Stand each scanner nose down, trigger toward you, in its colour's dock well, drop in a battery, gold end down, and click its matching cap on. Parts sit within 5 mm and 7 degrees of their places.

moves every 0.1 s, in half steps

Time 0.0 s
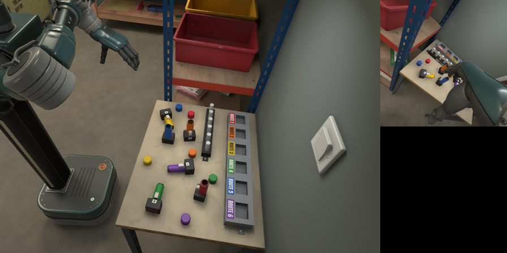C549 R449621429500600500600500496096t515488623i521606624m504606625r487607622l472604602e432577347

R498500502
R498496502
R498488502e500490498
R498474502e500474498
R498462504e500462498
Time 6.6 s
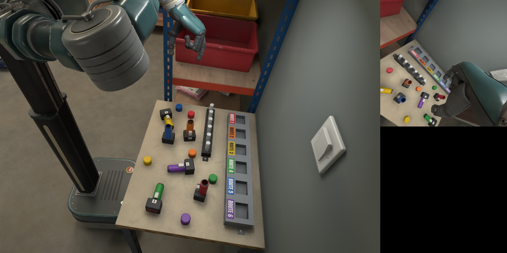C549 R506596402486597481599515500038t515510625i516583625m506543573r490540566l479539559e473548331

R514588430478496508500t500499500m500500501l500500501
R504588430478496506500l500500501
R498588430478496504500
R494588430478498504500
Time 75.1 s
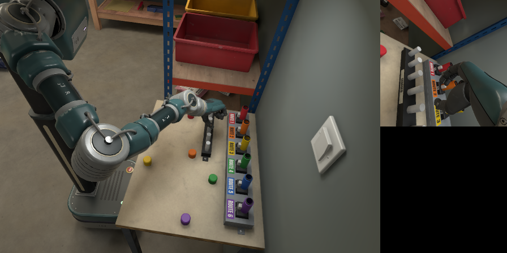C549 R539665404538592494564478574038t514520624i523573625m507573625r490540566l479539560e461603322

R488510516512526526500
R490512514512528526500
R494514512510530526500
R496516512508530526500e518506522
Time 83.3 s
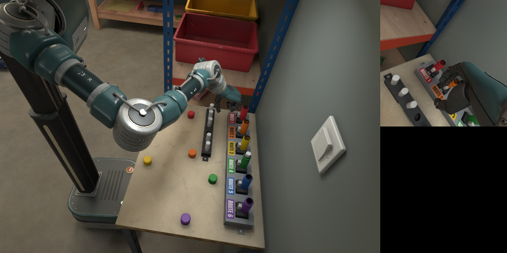C549 R547659417501600498596499529038t515520624i524573625m506573626r490540566l478539560e477601340

R463536606502488502500
R465544596502490502500
R469548584502492500500
R478540562502494500500
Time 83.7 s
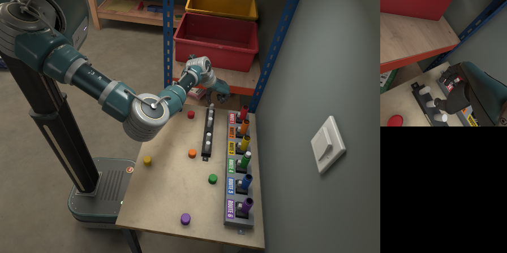C549 R541668436500600500594500535038t515520624i524573625m506573626r490540566l478539560e480608353

R484532540500494500500
R492516520e504504516
Re504498506
hold
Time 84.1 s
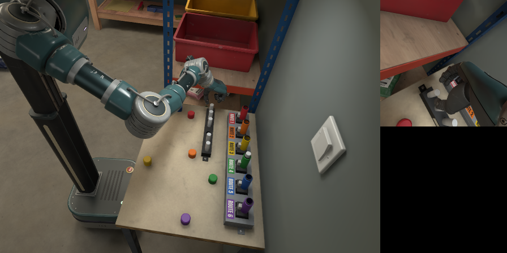C549 R540671440500600500593500537038t515520624i524573625m506573626r490540566l478539560e481610357

hold
R498512502t500503500i500497500m500496500
R498526502t500506500i500495500m500494500
R498536502i500495500m500494500
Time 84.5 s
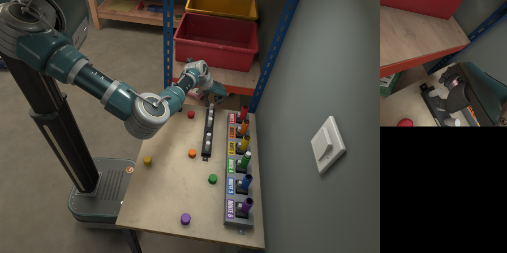C549 R540675440500600500593500537030t515524625i524569625m506569626r490540566l478539560e480612357

R498534502t500505500i500495500m500494499
R498526502t500505500i500495500m500494499
R498516504t500505500i500495500m500494500
R498506502t500505500i500495500m500495500
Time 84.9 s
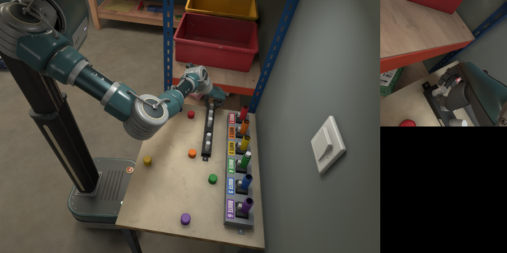C549 R540680440500600500593500537018t515530625i524563625m506562625r490540566l478539560e479614358

Rt500504500i500495500m500495500
Rt500505500i500495500m500495500
Rt500505500i500495500m500495500
R498496502t500500499i500494500m501500500
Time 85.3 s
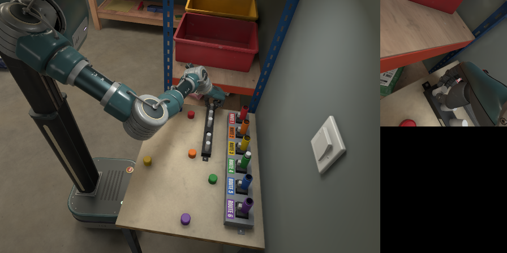C549 R540680440500600500593500537011t515532625i524558626m506558626r490540566l478539560e479615358

R498492502t500505498i499498499m500498498
R498478502t501511496i499497498m500495497r500500498l501500499
R502462502t502514496i499497498m500494497r500500497l501500497
R512442496e514468492
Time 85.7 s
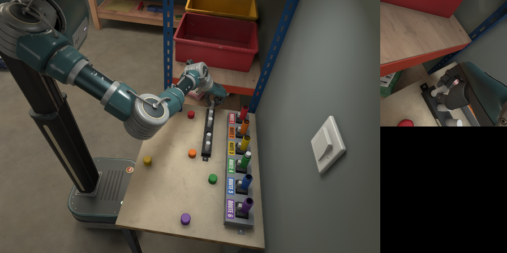C549 R541674440500600500593500537010t515534624i524558625m507558625r490540564l479539558e480613358

R524430490t501511497i499495498r500500497e518458490
R546422482m499494498r500500497l501500498e522452492
R562424474l501500498e522452496
R576424469r500500497l500500498e522450502
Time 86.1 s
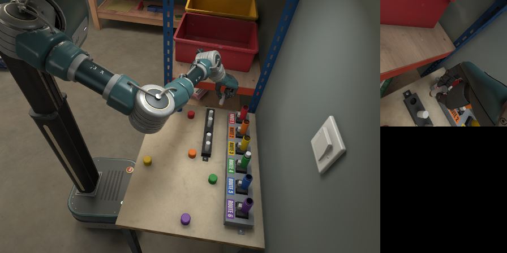C549 R551659435500600500593500537009t515534624i524558625m506558625r490540561l479539555e484604356

R582428467l500500498
R584442469r500501497l500500498
R580460469
R566484474r500501498l500501498
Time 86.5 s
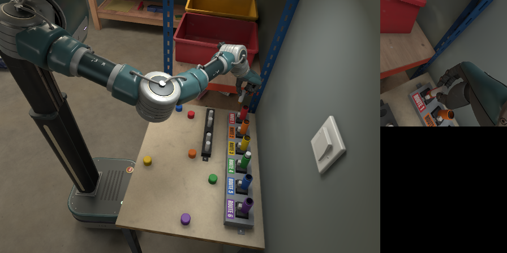C549 R568648428500600500593500537009t515534624i524558625m506558625r490540558l479540553e487596358

R548500480t501513496i499494498m500493497r500501498
R524506490t501514496
Rt501513496r500501499l500501499
Rt500510498i498495499m500494498r499502499
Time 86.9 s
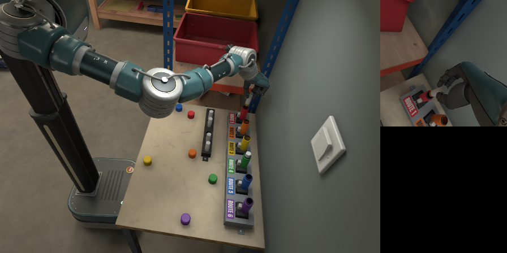C549 R573649426500600500593500537009t515534624i524558625m506558625r490541556l478541551e488595362

Rl500501499
Rt500510497
hold
R498500502
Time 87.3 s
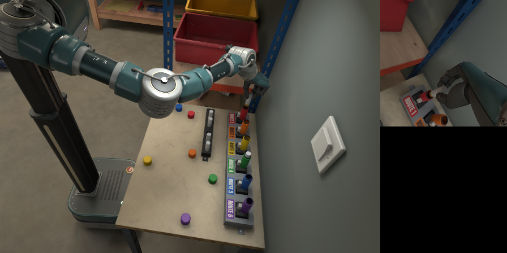C549 R573649426500600500593500537010t515533625i524558626m506558626r490543556l478542551e488595361

hold
R496500502
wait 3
R496504502500500498500
R496510504500500496500
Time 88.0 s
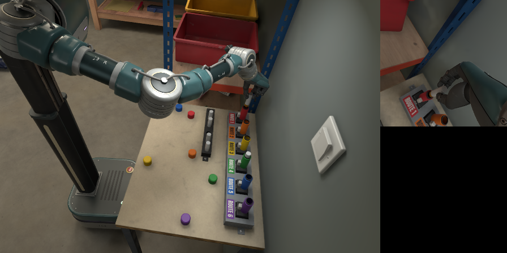C549 R573650426501600500593499537010t515533624i524558626m506558626r490543556l478542551e488596361

R494520502500500496500
R496526502500500496500
R496534502
R498538504e498514512
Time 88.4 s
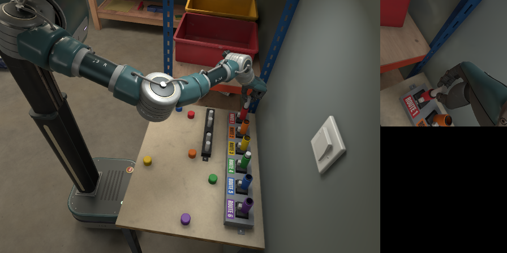C549 R573655426503600500593497537010t515533624i524558626m506558626r490543556l478542551e487599361

R496540504e498512512
R498532502
R496518502
hold
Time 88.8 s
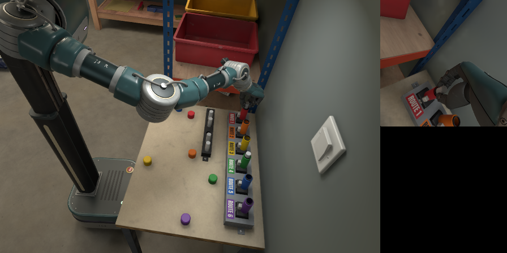C549 R573662426503600500593497537010t515533624i524558626m506558626r490543556l478542551e487601363

hold
hold
R498502502t501508498i500497499m500495498
Rt500503499i500499499m500498499
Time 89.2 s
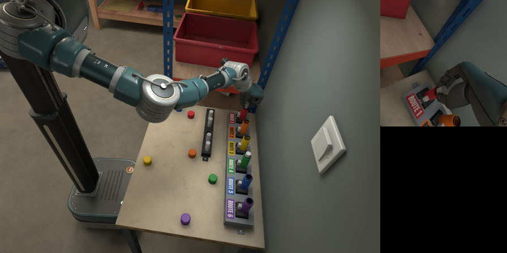C549 R573662426503600500593497537010t515533625i524558626m506558626r490543556l478542551e487601363

R498502502t500499500i500501500m500501500
Rt500499500i499502500m500502500
Rt500499499i500502500m500503500
Rt500498500i500503500m500504501
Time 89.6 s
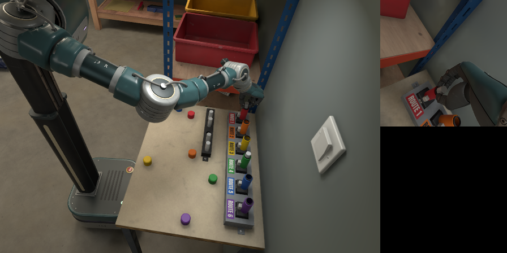C549 R573662426503600500593497537013t515531624i524560625m506559625r490543556l478542551e487601363

Rt500495500i500506500m500509501r500499501l500499501
R496498502t500490500i500511500m500515500r500499502
R496488502t500491500i500511500m500518500r500500505l501498505
R492474502m500510500r500499504l501499504
